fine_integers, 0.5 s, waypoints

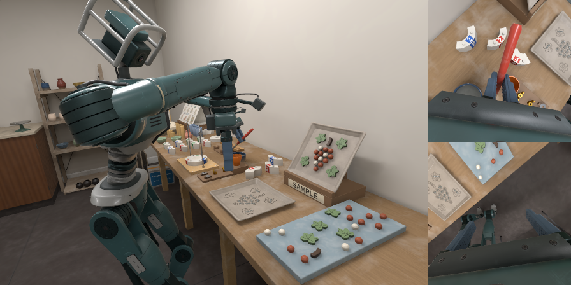R 364 -314 312, 0 0 -100, 0 -100 0, 110. L 466 376 162, 39 -30 -87, -60 -80 1, 13. Base. Camera 348 -926 528, -2 96 -27, 100 0 -8
36386,-31386,31247,31415,3,-5,11000,46594,37609,16160,27423,-9036,7114,1291,0,0,0

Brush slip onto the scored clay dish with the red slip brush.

36391,-31381,31241,31417,3,-3,11000,43408,22771,16175,29250,-5545,6410,0,-5,17,2
